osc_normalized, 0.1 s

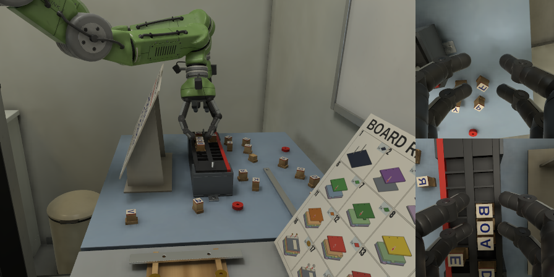R 486 -12 114, 3 -38 -93, -100 2 -4, 29, tips 18 -22 146, 18 22 147, -18 22 147, -18 -22 147. L 513 216 127, 5 -1 -100, 25 97 0, 28, tips 18 22 147, 18 -22 147, -18 -22 146, -18 22 147. Base. Camera 405 -883 434, 11 93 -36, 99 -11 2

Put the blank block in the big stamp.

[-0.016, -0.094, 0.028, 0.044, 0.002, 0.001, 0.55, 0.000, 0.000, 0.000, 0.000, 0.000, 0.000, 0.000, 0.000, 0.000, 0.000, 0.000, 0.000, 0.106, -0.112, -0.004, -0.011, -0.078, 0.117, 0.55, 0.000, 0.000, 0.000, 0.000, 0.000, 0.000, 0.000, 0.000, 0.000, 0.000, 0.000, 0.000, 0.000, 0.000, 0.000]
